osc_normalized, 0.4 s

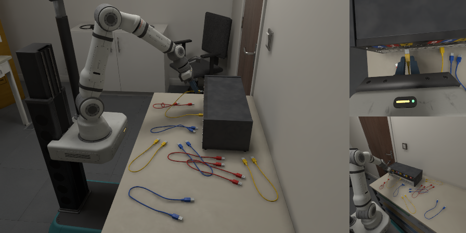R 536 262 122, 47 2 -88, 5 -100 0, 13. Base. Camera 629 -1067 745, -13 85 -51, 99 15 -1

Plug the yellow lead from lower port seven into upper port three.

[0.067, 0.004, -0.007, 0.000, 0.000, 0.000, 0.99, 0.000, 0.000, 0.000]
